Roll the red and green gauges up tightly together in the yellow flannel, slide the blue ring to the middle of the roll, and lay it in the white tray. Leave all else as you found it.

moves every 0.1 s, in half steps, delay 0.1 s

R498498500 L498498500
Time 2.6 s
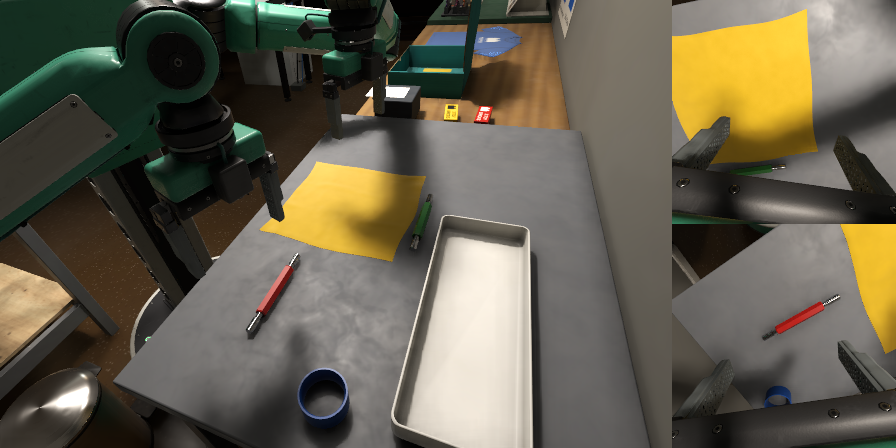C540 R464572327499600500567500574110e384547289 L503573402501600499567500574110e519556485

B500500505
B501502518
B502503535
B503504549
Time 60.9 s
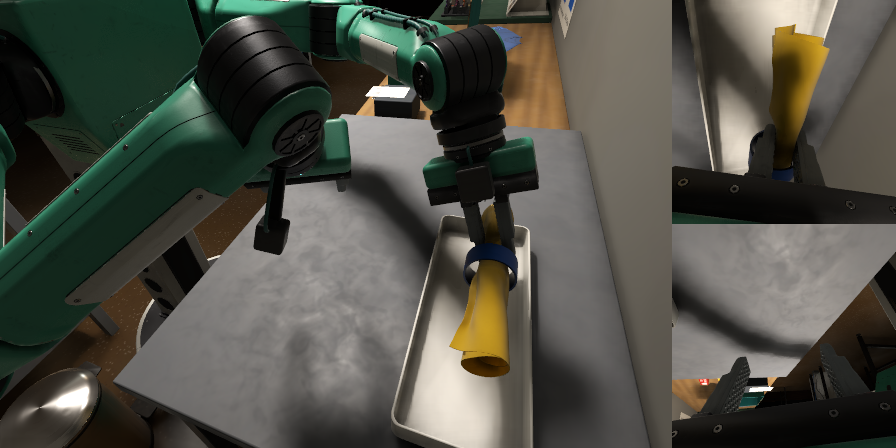C540 R485565344498579562400500497074e405562287 L540583322523589460586463466018e495537433

hold
hold
L497510504e495504491
L497524504e495512493
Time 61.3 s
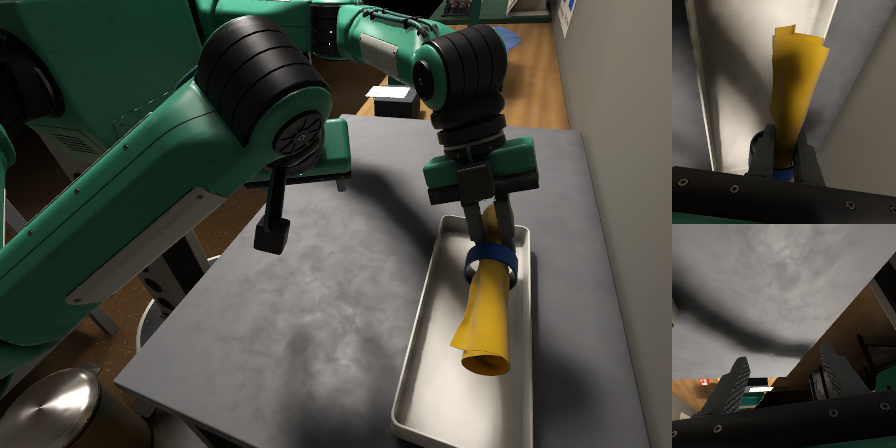C540 R485565344498579562400500497074e405562287 L540583323523589460586463466018e495537433

L497534504e495518493
L499540504
L499540504
L497540504
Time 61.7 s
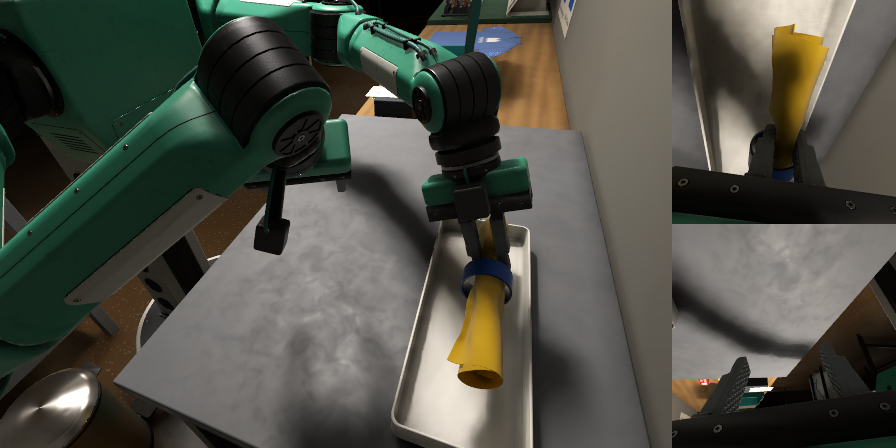C540 R485565344498579562400500497074e405562287 L540592323523589460587463466018e495542433

L497534504
L497528504
L497520504
L497516504500500500514
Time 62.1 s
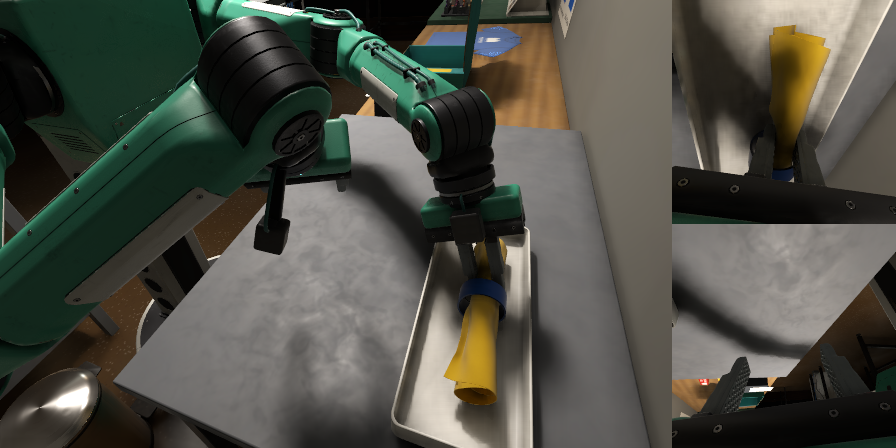C540 R485565344498579562400500497074e405562287 L540599323523589460586463466018e495545432

L497508504500500500511
hold
hold
hold
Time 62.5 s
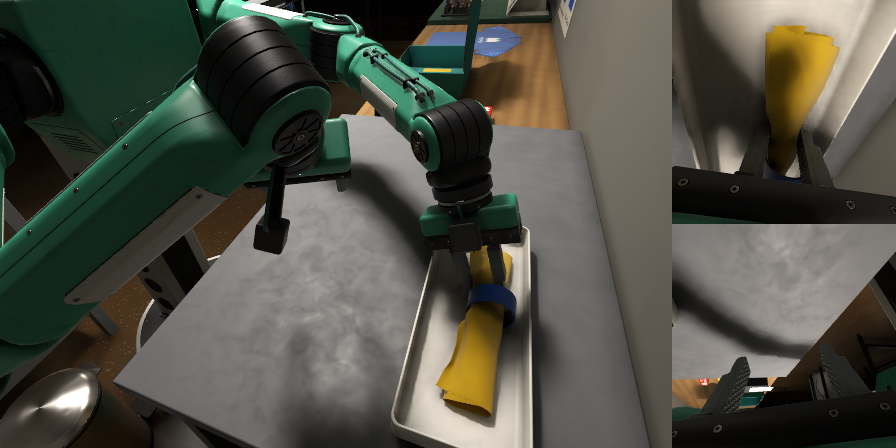C540 R485565344498579562400500497074e405562287 L540602323523589460586463466029e494546432

hold
hold
hold
hold
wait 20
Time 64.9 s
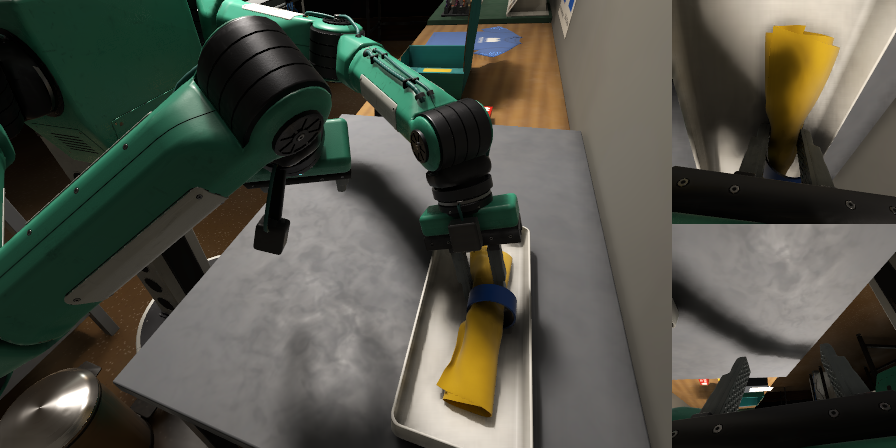C540 R485565344498579562400500497074e405562287 L540602323523589460586463466029e494546432

hold
hold
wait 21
L497486508500500500512
L494472515500500500517
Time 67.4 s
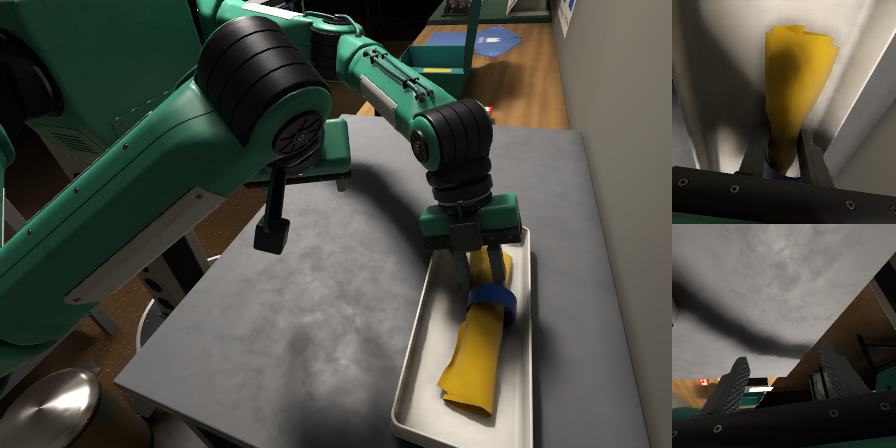C540 R485565344498579562400500497074e405562287 L540601323523589460586463466029e494546432

L491458521
L486450526e520476529
L481440534e525468534
Re506506503 L476432541500500500511e526466544
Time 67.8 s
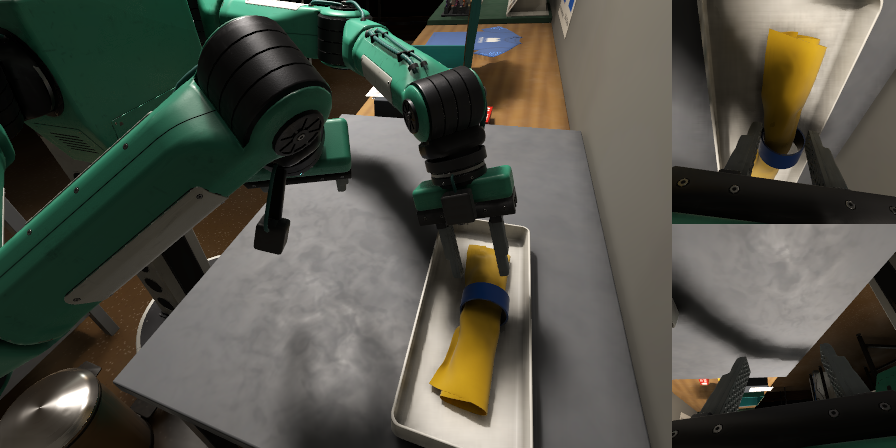C540 R485565344498579562400500497074e405562287 L538592327523589460586462466046e498542438

L466436552e530470553
Re504504503 L456446564500500500510e533476566
L451454572e532478570
L449466573502500500508
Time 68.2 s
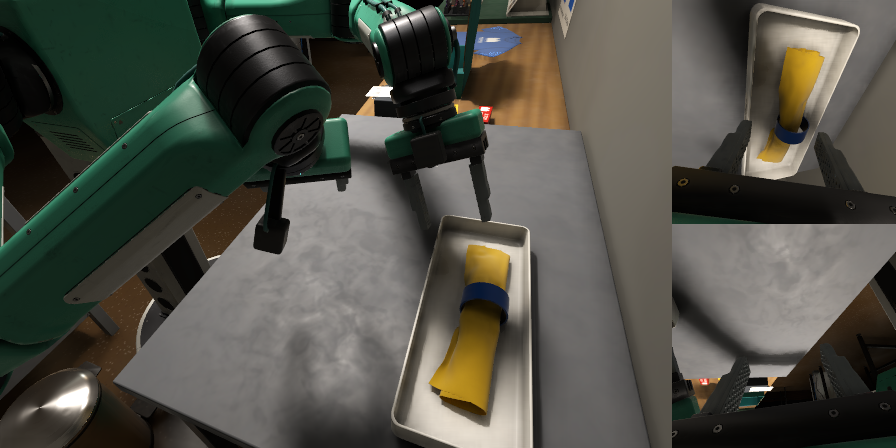C540 R485565344498579562400500497074e405563287 L528579341524588459586462467067e507534456

L451468568
L453474560500502502505
L460478551
L469482542
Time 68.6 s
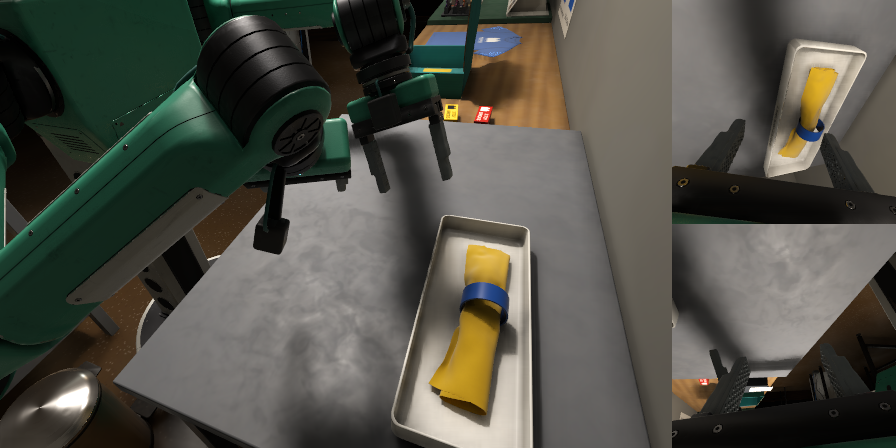C540 R485565344498579562400500497074e405563287 L518573353523588459586462467080e511531468

L482488524502500500500
hold
hold
L499500504
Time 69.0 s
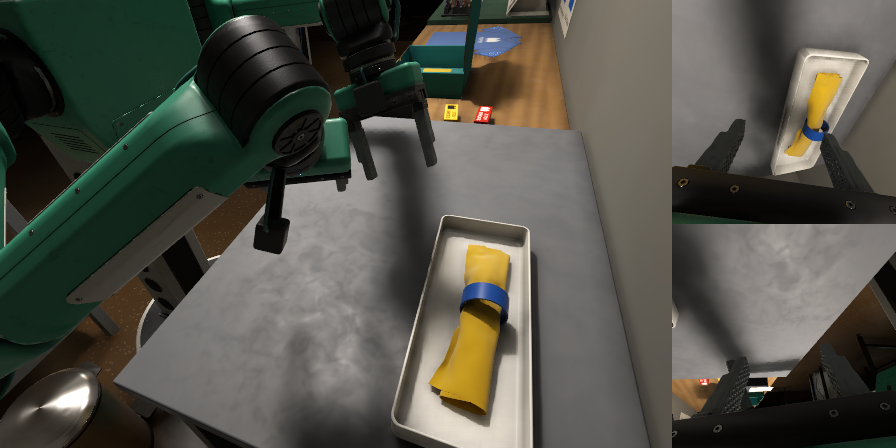C540 R485565344498579562400500497074e405563287 L516571356523589460586462466080e511531470

hold
hold
hold
hold
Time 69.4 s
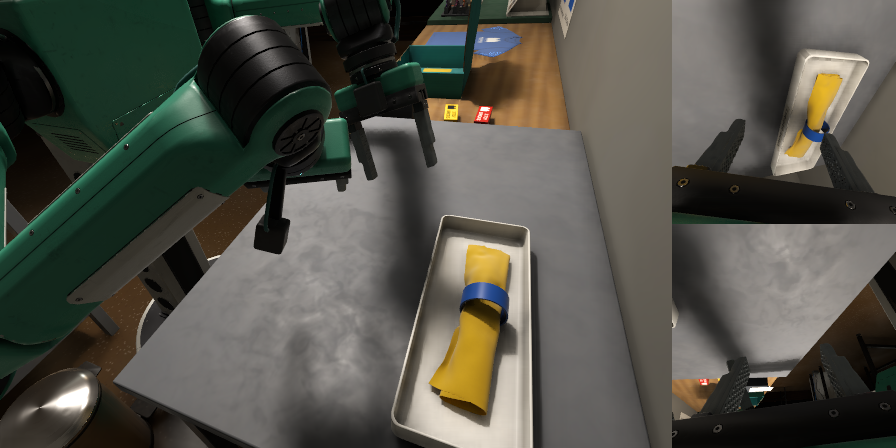C540 R485565344498579562400500497074e405563287 L516571356523589460586462466080e511531471

hold
hold
hold
hold
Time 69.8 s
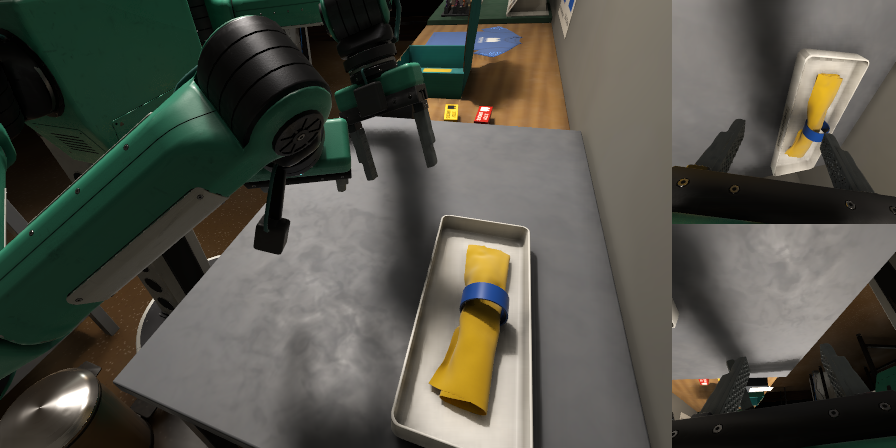C540 R485565344498579562400500497074e405563287 L516571356523589460586462466080e511531471

hold
hold
hold
hold
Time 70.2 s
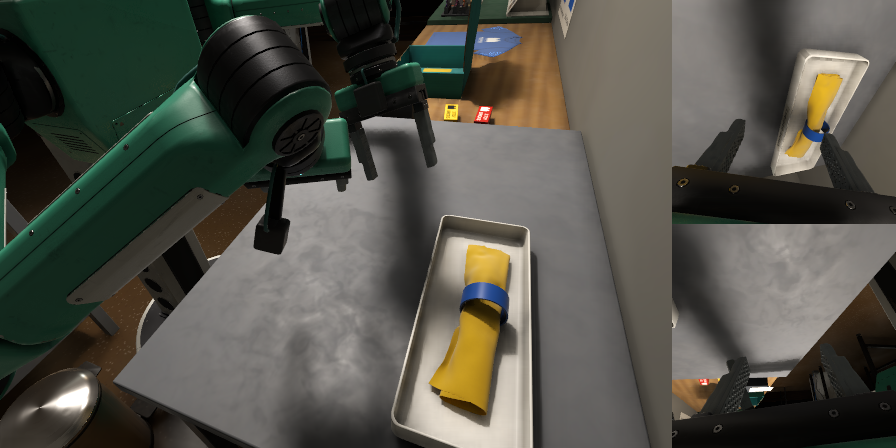C540 R485565344498579562400500497074e405563287 L516571356523589460586462466080e511531471

done
